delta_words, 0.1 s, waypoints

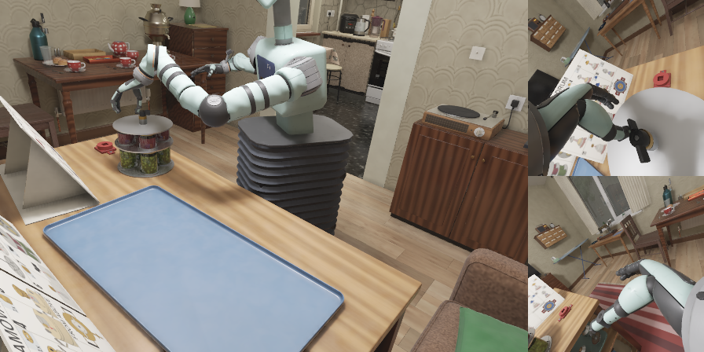R -263 384 1736, -46 29 -84, -85 11 51, 81, tips 13 -10 103, 18 89 104, 3 90 105. L -418 399 1196, -1 100 0, 99 1 10, 46, tips 12 -17 104, 18 -75 106, 3 -76 105. Base. Camera 607, 4 45 89, 100 -8 0

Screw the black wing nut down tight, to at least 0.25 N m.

R near 1 tipaway 0 L right 12 down 2 near 23 ccw 17 open 21t512522499i500500500m500500500 B500500500
